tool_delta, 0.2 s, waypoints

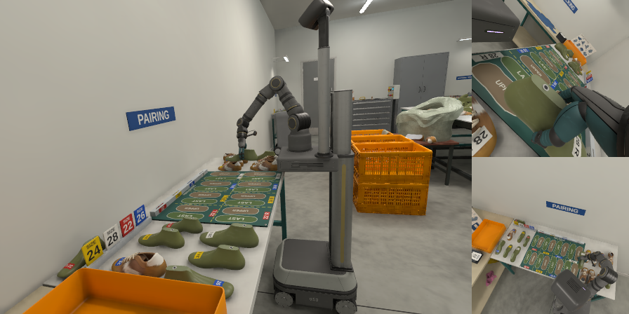R 14 361 1421, 0 100 0, -26 1 -97, 48, tips 13 9 104, 17 68 105, 3 69 105. Base. Camera 464, -2 24 97, 100 9 0

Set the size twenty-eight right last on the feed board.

R500499499500500500485t501526495i500482497m500490498 B499501500
